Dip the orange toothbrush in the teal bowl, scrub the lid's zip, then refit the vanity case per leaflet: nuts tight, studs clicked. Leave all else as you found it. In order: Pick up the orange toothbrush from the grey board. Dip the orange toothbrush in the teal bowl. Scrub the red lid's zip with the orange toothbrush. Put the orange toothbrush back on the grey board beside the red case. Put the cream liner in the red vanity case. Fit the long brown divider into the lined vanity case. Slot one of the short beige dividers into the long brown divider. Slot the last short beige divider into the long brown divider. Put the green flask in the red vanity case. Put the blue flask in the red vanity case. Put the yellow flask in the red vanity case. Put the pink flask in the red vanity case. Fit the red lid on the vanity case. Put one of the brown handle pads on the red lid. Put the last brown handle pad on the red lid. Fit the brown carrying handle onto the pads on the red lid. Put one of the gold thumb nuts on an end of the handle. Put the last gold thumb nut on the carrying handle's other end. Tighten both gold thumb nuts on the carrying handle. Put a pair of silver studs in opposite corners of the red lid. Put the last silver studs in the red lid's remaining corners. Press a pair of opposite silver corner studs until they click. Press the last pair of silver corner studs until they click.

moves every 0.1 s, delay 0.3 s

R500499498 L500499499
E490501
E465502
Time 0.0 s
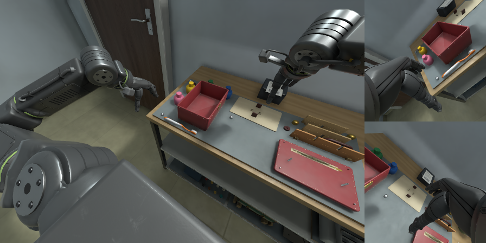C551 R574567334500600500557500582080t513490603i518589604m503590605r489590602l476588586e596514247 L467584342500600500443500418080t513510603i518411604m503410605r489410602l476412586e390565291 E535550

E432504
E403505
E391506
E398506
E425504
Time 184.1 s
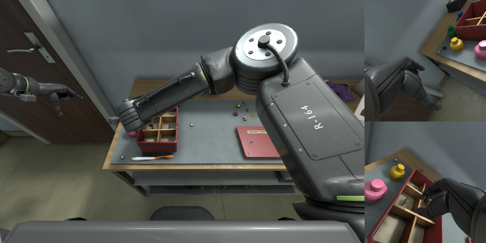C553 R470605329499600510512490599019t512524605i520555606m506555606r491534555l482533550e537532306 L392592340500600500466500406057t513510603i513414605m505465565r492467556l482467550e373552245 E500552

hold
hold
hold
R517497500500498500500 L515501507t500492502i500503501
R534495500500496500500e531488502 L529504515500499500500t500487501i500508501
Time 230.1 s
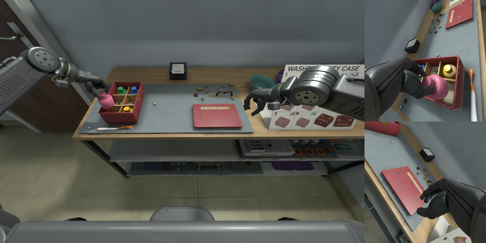C553 R566592333500600500466500594019t512524605i520555606m506555606r491534555l482533550e626542257 L415594358500600499430500429012t513477604i513443605m506462552r491465547l482465543e382559271 E500552

L501526498
L500531498
L500534499
L500535499
L500531499
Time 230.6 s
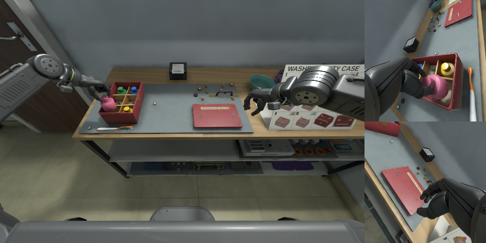C553 R566592333500600500466500594019t512524605i520555606m506555606r491534555l482533550e626542257 L415600358500600500430500429012t513477604i513443605m506462552r491465547l482465543e382560270 E500552

L501526499
L500520499
L500516499
L500510499
hold
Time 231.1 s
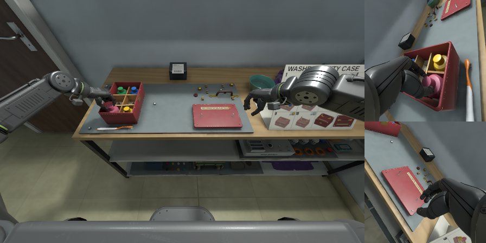C553 R566592333500600500466500594019t512524605i520555606m506555606r491534555l482533550e626542257 L415613358500600500430500429012t513477604i513443605m506462552r491465547l482465543e382565270 E500552

hold
hold
Lt501487497i502512497r500499500
Lt500496499i500504499
Lt500501500i500499500r500501500
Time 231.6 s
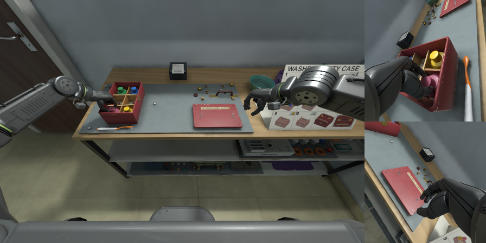C553 R566592333500600500466500594019t512524605i520555606m506555606r491534555l482533550e626542257 L415617358500600500430500429012t513477604i513443605m506462552r491465547l482465543e383567270 E500552

Lt500501500i500499500r500501500
Lt500502500i500498500
Lt500502500i500498500
Lt500506500i500495500m500500502r500500501l500500501
Lt500506500m500501505r500500503l501502502
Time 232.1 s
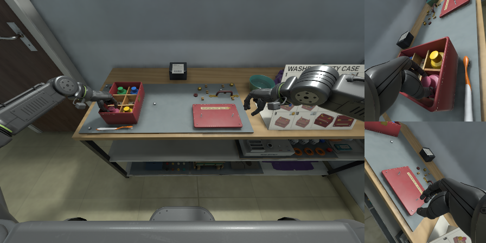C553 R566592333500600500466500594019t512524605i520555606m506555606r491534555l482533550e626542257 L415617358500600500430500429014t513479604i513441605m506462552r492465547l482465543e383567270 E500552

Li500498500m500502506r500499504l500501504
Li500499500m500501506r500501505l500501503
Lm500500505
Lr500500502l500500503
L500499499m500499502r500500502
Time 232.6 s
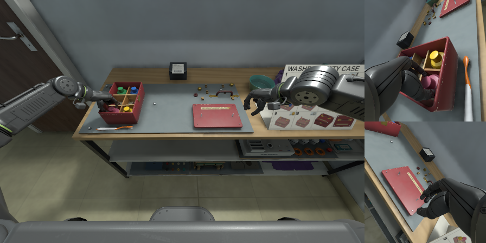C553 R566592333500600500466500594019t512524605i520555606m506555606r491534555l482533550e626542257 L415617358500600500430500429022t512485604i513436605m506464558r492465550l482467546e383567270 E500552

hold
L500498499r500500502
L500495499m500500501l500500501
L500491499r500500501
L500482499
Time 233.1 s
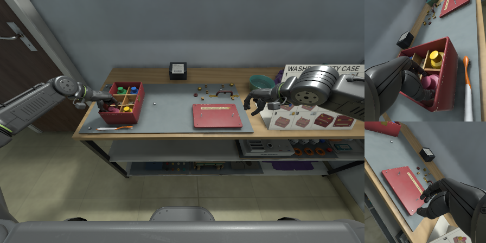C553 R566592333500600500466500594019t512524605i520555606m506555606r491534555l482533550e626542257 L415617358500600500430500429023t512485604i513436605m506463562r492466554l482467549e383566270 E500552

L500472499
L500465499e498486501
L500464498
L500474498
L500486499
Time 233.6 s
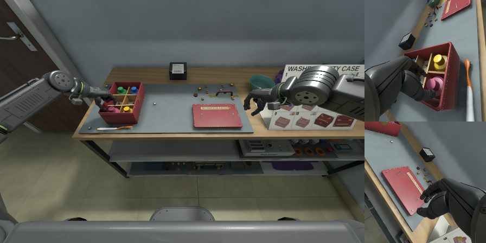C553 R566592333500600500466500594019t512524605i520555606m506555606r491534555l482533550e626542257 L415610357500600500430500429023t512486604i513436605m506463563r492466555l482467550e382565270 E500552

L500495499
hold
hold
hold
Lt500503501i499496501
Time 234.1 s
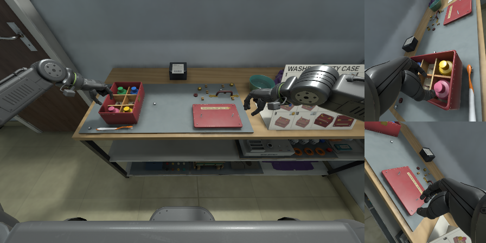C553 R566592333500600500466500594019t512524605i520555606m506555606r491534555l482533550e626542257 L415602357500600500430500429023t512486604i513436605m506463563r492466555l482467550e381561270 E500552

Lt500510501i499488501
Lt500518500i500481500
Lt500521498i500480498
Lt501516498
Lt500509498
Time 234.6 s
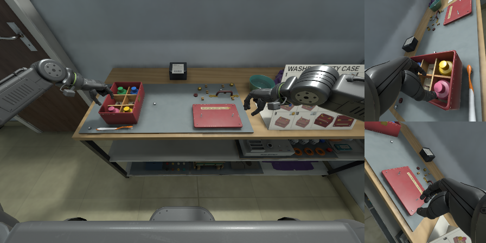C553 R566592333500600500466500594019t512524605i520555606m506555606r491534555l482533550e626542257 L415602357500600500430500429033t512491605i512428606m506463563r492466555l482467550e381561270 E500552

hold
hold
hold
Rt500497500i500505501m499497498
Rt500487501i498516502m499487488
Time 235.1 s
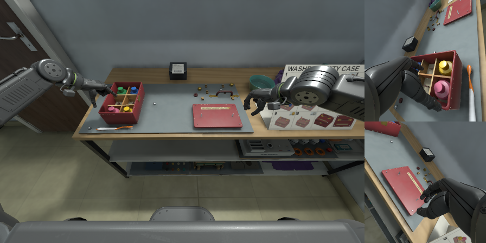C553 R566592333500600500466500594019t512524605i520555606m506555606r491534555l482533550e626542257 L415602357500600500430500429060t512510603i512412604m506463563r492466555l482467550e381561270 E500552

Rt500475500i496527500m499481471
Rt501470498i496528497m500484466
Rt501477497i495519496m500494473
Rm501501484
Rt500495499i497503499m500501492
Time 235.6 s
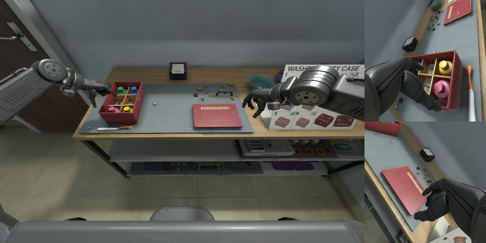C553 R566592333500600500466500594037t512507606i517575607m504538586r491534555l482533550e626542257 L415602357500600500430500429060t512510603i512412604m506463563r492466555l482467550e381561270 E500552

hold
hold
hold
hold
hold
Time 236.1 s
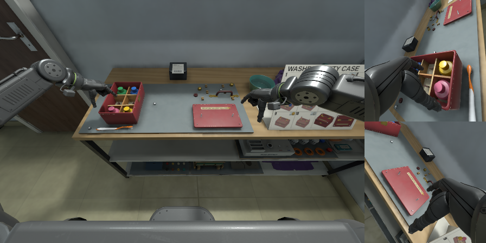C553 R566592333500600500466500594061t513489603i513589604m505536563r491534555l482533550e626542257 L415602357500600500430500429060t512510603i512412604m506463563r492466555l482467550e381561270 E500552

hold
hold
hold
hold
hold
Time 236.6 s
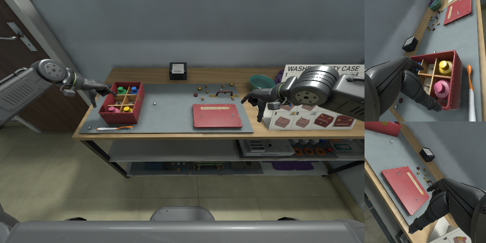C553 R566592333500600500466500594060t513489603i513589604m505536563r491534555l482533550e626542257 L415602357500600500430500429060t512510603i512412604m506463563r492466555l482467550e381561270 E500552

R500508506500496500500t500505501i500490499 L517500499500497500500t500491500i500505501
R500518514500491500500t500509500i500484491 L535501499500494500500t500487496i500510498
R500528523500486500500t500512495i500484488 L554502499500492500500t500484490i500511495
R500534529500483500500t500513489i501489489 L564502499500491500500t500487488i500512488
R500537532501481500500t500512487i501490494 L569502499500490500500t501489491i501511489
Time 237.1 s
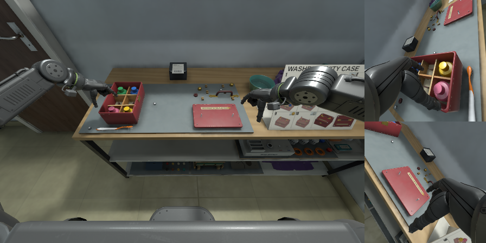C553 R566593334500600500463500593055t513492604i513582604m505536563r491534555l482533550e626542257 L417602357500600500431500428054t512506603i512415605m506463563r492466555l482467550e382561270 E500552

R500539532501481500500t500511491i501489498 L571503499501490500500t501489495i501510492
R500539532501481500500t501511495i501490499 L571503498501489499500t501491498i501510497e523504530
R499538532501481500500t501510498i501495500 L571503498501489499500t501490499i501509499
R499534529501483500500t501511499i500495500 L571502498501489499500t501495500i501504500
R499528524501486500500t500503500i500498500 L571502498500490500500t500496499i501505498m500500499r500500499l501500499
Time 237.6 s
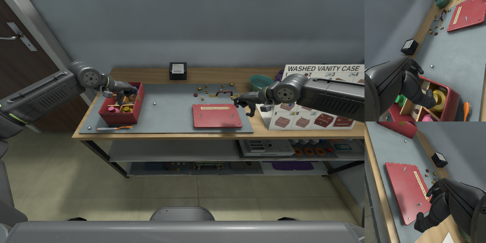C553 R565608346500600499441501581025t513511591i514562591m505536563r491534555l482533550e622543268 L444604357499600500442499419024t513485591i513434592m506463563r492466555l482467550e386563277 E500552

R500518514501491500500t500506498i502490496m501500498r500500498l500500499e488512517 L571503498500490500500t499506500i500502500m499500500r500500501l501501500
R500508506t500497500i500498500m501500500r500499500l500500501e493506510 L570504498500490500500t500501500i500505500r500500501
Rt501502500e497501504 L570507498501489499500t500499500i500503501r500500501
Ri500499501m500500501r500500501l500500501 L569512498501489499500t501497500
Rt501512496i502489495m500500498r500501498l500500498 L568517498501489499500t501496500m501500500e559510526
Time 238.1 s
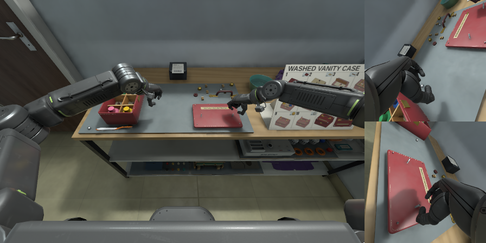C553 R565621357500600499425501567009t514522590i515553590m505536561r491534555l482533549e614550280 L474605357499600499455499411015t513481590i514442591m505463562r492466555l482467549e400566291 E500552

Rt500502500i500501500m499500500r500501500l500500499 L567522498501490500500t501493498i502508497m501500499r500500499e561503523
Rr500500501l501500500 L566525498501490500500t501484493i503516491m500500497r500500497l500500498e564502519
R499499499l500500501 L563525498501491500500t500500499i500501500m499500500r500500499l500499500e565500515
L557523498501492499500t500504502i499493503m500500501r500500501l500500501e560499510
L548519499501493499500i498490505e553501505
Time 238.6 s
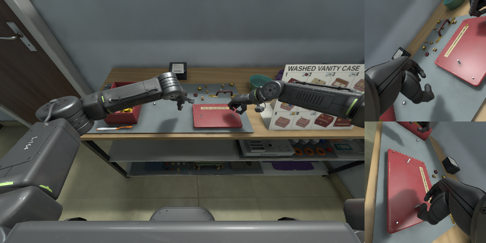C553 R565621357500600500425500566002t515528589i516549589m505536561r492534554l482533549e614550281 L504612357500600499470499405006t515475590i515448590m505463562r492466556l482468550e423569304 E500552

L530512499r500500501
L514506499
L503502499500499500500
hold
hold
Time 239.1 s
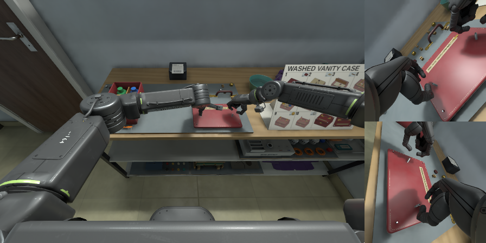C553 R565621357500600500425500566008t514524590i515555591m505536562r492534556l482533550e613550281 L524620357500600500480500402008t515476590i515446591m505463562r492466556l482468550e446569308 E500552

L499499499
R499504499 L498504499
R498512500 L497512499
R498518500501499501500 L497519499
R498519500 L498520499
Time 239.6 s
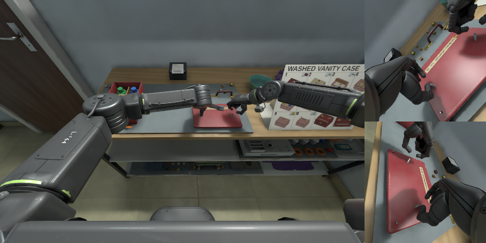C553 R565621357500600500425500566008t514524590i515555591m505536562r492534556l482533550e614550281 L525621357500600500480500402009t515476591i515445591m505463562r492466556l482468550e448570308 E500552

R499518499t500505500i500496500 L499518499t500495500i501505500
R499516499 L499516499
R499512499i500496500 L499513499
Ri500496500 Li500505500
R499502499i500496500 L499503499i500505500
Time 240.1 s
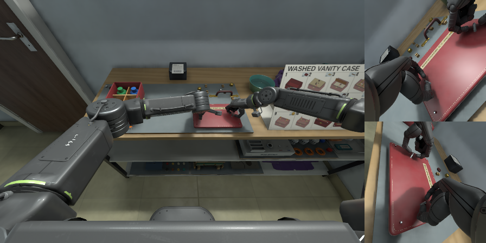C553 R565628357499600500425499566005t514526590i515553591m505536562r492534556l482533550e613554282 L524628357500600500480500402006t515474591i515447592m505463562r492466556l482468550e448573307 E500552

Rt500501500i501496500 Lt500499500i500505500
Rt500502500i501496500 Lt500497500i501505500
Rt500503500i500496500 Lt500496500i500501500
Rt500504500i500496500 Lt500496500i500499500
Rt500499500i500499500 Lt500499499i500502499
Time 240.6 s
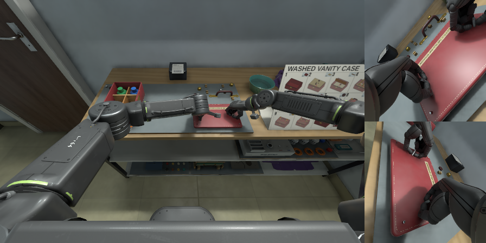C553 R565631357499600501425499566000t515530590i516548591m505536562r492534556l482533550e612556283 L524631357500600500480500402000t515471591i516454592m505463562r492466556l482468550e449575306 E500552

Rt500502499i500498499m500501499r500500499l500500499 Lt500498498i501504498m500500498r500500498l500500498
Rm501500498r500500497l501500498 Li501505498m500500497
Rm501500497 Lr500500497l501500498
Rl501500498 L498499499m500500497l501500498
Rm500500498r500500498 Lm500500497r500500498
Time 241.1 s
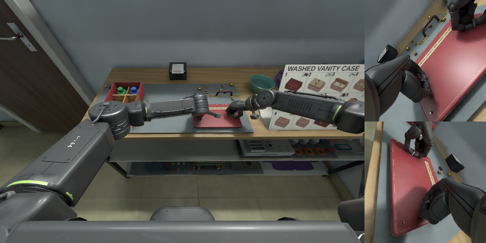C553 R565631357499600501425499566000t514531590i516545591m505536561r492534555l482533550e612556282 L524631357500600500480500402000t515469590i516455592m506463561r492466555l482468549e449575306 E500552

Rl500501499 Lr500500498
hold
Lr500499498l500499499
hold
R499498499
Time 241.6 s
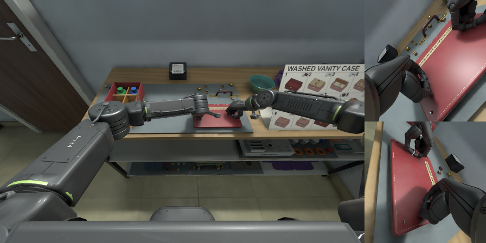C553 R565631357499600501425499566000t514531590i516545591m506536558r492534552l482533547e612556282 L524631357500600500480500402000t515469590i516455592m506463557r492467552l483468547e449575306 E500552

R499494499 L499494499
R499488499 L499488499
R499478499 L499478499
R499470499i501497499m500501499r500501499l500500499e502485497 L499470499e499484505
R499465498 L499465499e497480505
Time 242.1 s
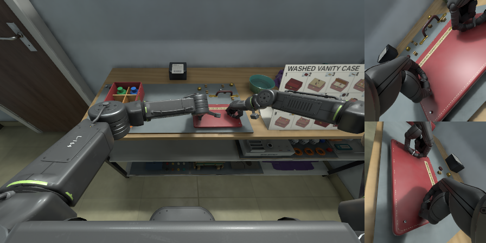C553 R565630357499600500425499566000t514531590i516545591m506536558r492534552l482534547e612555282 L524630357500600500480500402000t515469590i516456592m506463557r492466550l482467546e449575306 E500552

R500464499 L499464499e498476506
R500474498 L499473499e498481504
R499485499 Le499489502
R499494499
hold
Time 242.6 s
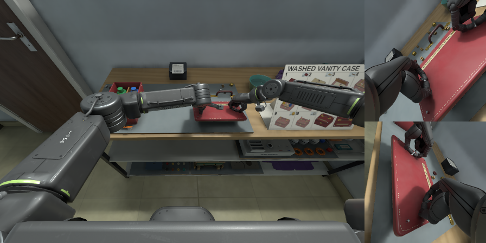C553 R565618357499600501425499566000t514532590i516545592m506537557r492535551l482534546e614550280 L524618357500600500480500402000t515469590i516456592m506463557r492466550l482467546e447568308 E500552

hold
hold
R487491497500504500500t501502499i500497498 L487491502500503500500
R475484495500507500500m500500499r500500499 L474484505500506500500
R462476494500510500500t501503499i500496498 L462477508500510500500
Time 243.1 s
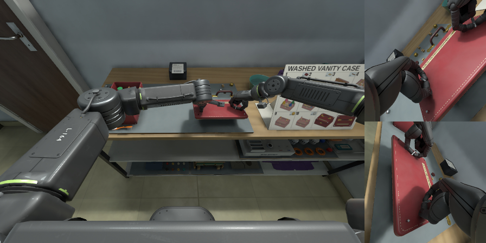C553 R565616357499600501425499566000t514532590i516545592m506537557r492535551l482534546e614548280 L524616357500600500480500402000t515469590i516456592m506463557r492466550l482467546e447566309 E500552

R456473493500511499500 L456474509501512499500
R453472492500512500500 L454473511500513499500e455483494
R452474492500513500500e482479515 L454474511500513500500
R450477492500514500500e479484518 L453477511500513500500
R448481492500514500500e475486521 L452480512500514500500
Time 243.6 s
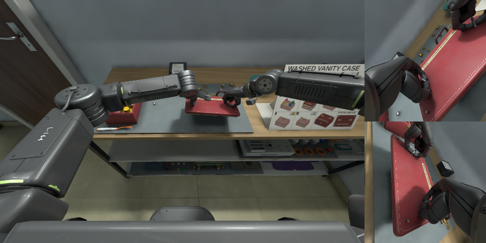C553 R553609356500600500433500574000t515532590i516545592m506537556r492534550l482534546e612542282 L512609360500600500469500405000t515469590i516456592m506463557r492466550l482467546e436563308 E500552

R446484492500515501500e470487524 L450484512500514500500
R444489492500515501500e465489526 L449489512500515500500
R443493492500515501500e461492527 L450493512500515500500
R443496492500515500500e455494528 L450496512500515500500
R442498492500515500500e451495527 L451498512500514500500
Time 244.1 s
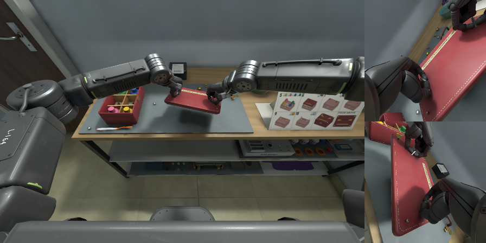C553 R531601353500600500449500586000t515532591i516545592m506537556r492534550l482534546e603534289 L493601365500600500451500413000t515469590i516456592m506463557r492466550l482467546e419557304 E500552

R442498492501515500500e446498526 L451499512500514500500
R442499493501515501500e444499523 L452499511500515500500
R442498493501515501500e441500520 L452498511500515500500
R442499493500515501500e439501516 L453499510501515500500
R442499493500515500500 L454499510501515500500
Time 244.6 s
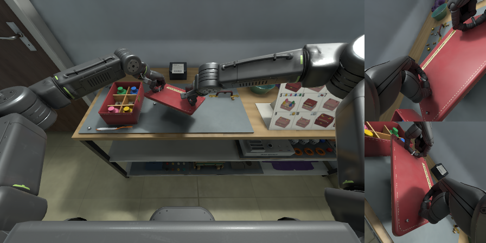C553 R507599350500600500469500595000t515532591i516545592m506537556r492534550l482534546e584531301 L472600370500600500433500426000t515469590i516456592m506463557r492466550l482467546e408557298 E500552

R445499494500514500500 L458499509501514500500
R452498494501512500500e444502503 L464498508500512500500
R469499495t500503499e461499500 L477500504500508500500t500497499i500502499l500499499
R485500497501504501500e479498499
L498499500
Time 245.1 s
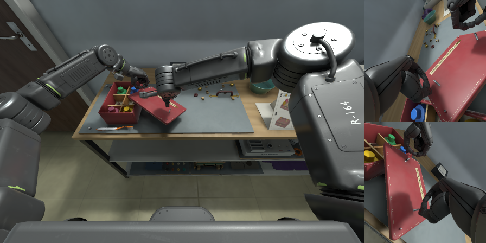C553 R483599348500600500490500600000t515533590i516543591m506537556r492534550l482534546e559532307 L453599375501600500419501442000t515468590i516458591m506463557r492466550l482467546e404559295 E500552

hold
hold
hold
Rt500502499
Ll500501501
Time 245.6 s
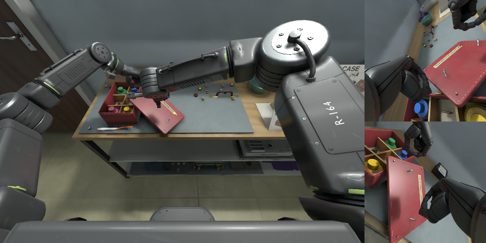C553 R477599347500600500495500600000t515534590i516543591m506537556r492534550l482534546e549531307 L448600376501600500416501446000t514467590i516458591m506463557r492466550l482466545e404560295 E500552

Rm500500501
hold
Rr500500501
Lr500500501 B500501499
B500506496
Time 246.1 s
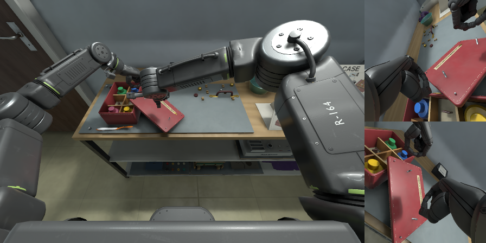C553 R477599347500600500495500600000t515534590i516543591m506537557r492534550l482534546e549531307 L448600376501600500416501446000t514467590i516458591m506463557r492466550l482466546e404560295 E500552

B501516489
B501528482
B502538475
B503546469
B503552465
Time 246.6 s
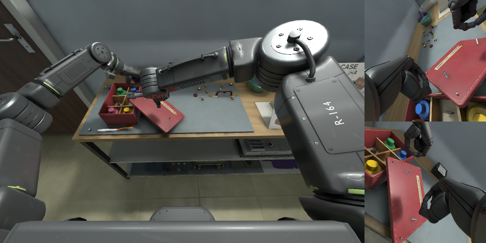C553 R476599347499600500495499600000t515534590i516543591m506537557r492534551l482534546e549531308 L448599377500600500416500446000t514467590i516458591m506463557r492466551l482467546e404560295 E500552

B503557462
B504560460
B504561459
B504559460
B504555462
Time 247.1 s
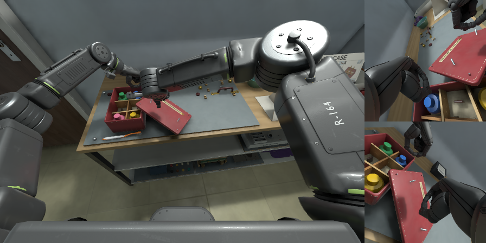C553 R477599348499600500495500600000t515534590i516543591m506537557r492534551l482534546e551531308 L448600377501600500416501446000t514467590i516458591m506463557r492466551l482467546e406560294 E500552

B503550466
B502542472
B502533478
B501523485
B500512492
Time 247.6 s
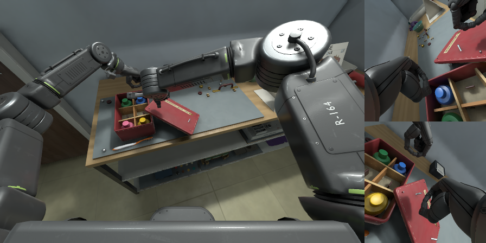C553 R477600347500600500495500600000t515534590i516543591m506537557r492534551l482534546e551531308 L449600377501600500416501446000t514467590i516458591m506463557r492466551l482467546e407560294 E500552

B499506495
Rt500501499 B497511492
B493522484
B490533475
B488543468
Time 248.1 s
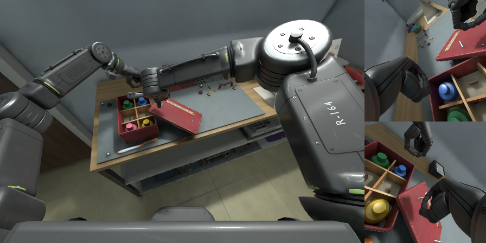C553 R477599347499600500495500600000t515534590i516543591m506537557r492534551l482534546e550531307 L449600376501600500416501446000t514467590i516458591m506463557r492466551l482467546e404560295 E500552

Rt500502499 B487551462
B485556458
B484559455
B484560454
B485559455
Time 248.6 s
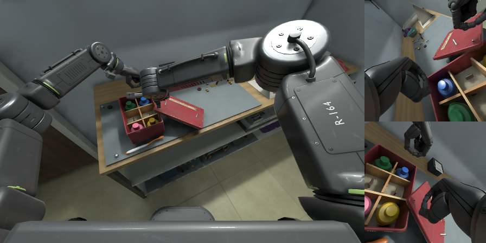C553 R477599347500600500495499600000t515533590i516543591m506537557r492534551l482534546e551531309 L448600377501600500416501446000t514467590i516458591m506463557r492466551l482467546e406560295 E500552

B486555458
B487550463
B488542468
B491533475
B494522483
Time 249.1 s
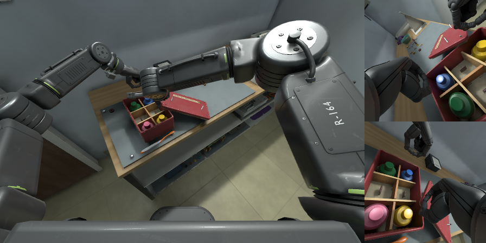C553 R477599348500600500495500600000t515533590i516543591m506537557r492534551l482534546e551531309 L448600377501600500416501446000t514467590i516458591m506463557r492466551l482467546e407560295 E500552

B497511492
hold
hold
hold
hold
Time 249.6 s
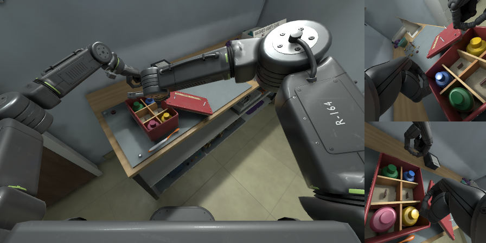C553 R478599348500600500495500600000t515533590i516543591m506537557r492534551l482534546e551531307 L449600377501600500416501446000t514467590i516458591m506463557r492466551l482467546e406560296 E500552

R510500503500496502500 L509499497500495502500
R522502509500491504500t500501500i500500499m500500501l500500501 L520499497500490505500t501500500i500500499m500500501
R536504515499486507500t500496500i499506500m500499503r500500502 L533499497499485508500t500504501i499494501m500501503r500500502l500500501
R543505518499483508500t500492501i499510501m500499503r500499504l500500502 L540499497499482509500t500508502i498489501r500501504
R546505520499481509500t500491501i499510501m500499503l500500502e558512494 L543498497498480510500t500508501i499489501m500501503l500500501
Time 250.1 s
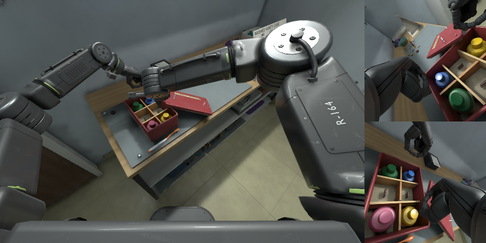C553 R479600348499600500493500600000t515533590i516543591m506537557r492534551l482534546e551531307 L450600376500600500417500444000t514467590i516458591m506463557r492466551l482467546e405560295 E500552

R546505520499481509500r500500502e554512491 L543499496498480510500m500500502l500500501
R546505520498481509500m499501502r500500501l500500501 L543498496497479510500m500499503l500500501
R546506520498481509500t500499500l500500501 L544499496497479510500l500500501
R547507521498481509500 L544499496497479510500l501501502
R547509522499481509500m500500501l501499501 L543499496498479510500
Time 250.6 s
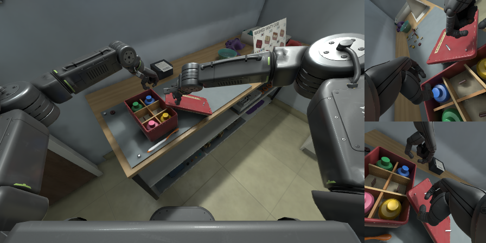C553 R495602356488599497468499595007t515525591i515554592m506536561r492534555l482534548e572535306 L465600375487599495436487424007t515475591i515446592m506464561r492467555l482467548e410555300 E500552

R546513522498481509500e521522493 L543501496497479510500e554482516
R545516521498481509500e519546493 L542503496497480510500l500500501e559479513
R543519521498481508500 L537507497497482509500e557481508
R543522520497482508500 L530510498497485507500e552491505
R538522517497483507500 L519508498e535497503
